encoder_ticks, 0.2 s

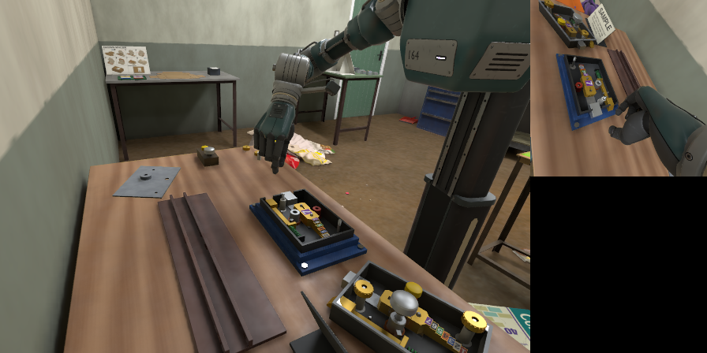R joints 36 56 -62 134 50 -58 12, 363 -52 92, 0 0 -100, 52 86 0, 13, tips 15 27 125, 15 66 126, 6 44 74, -10 40 66, -21 39 60. Torso joints 813. Base. Camera 508 532 361, -17 -88 -45, -98 17 4
2457,2688,1341,3567,2611,1387,2180,13,15,27,125,15,66,126,6,44,74,-10,40,66,-21,39,60,813,0,0,2048

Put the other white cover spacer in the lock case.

2426,2818,1370,3572,2676,1483,2135,13,15,28,125,15,67,126,6,43,73,-10,40,66,-21,39,60,813,0,0,2048
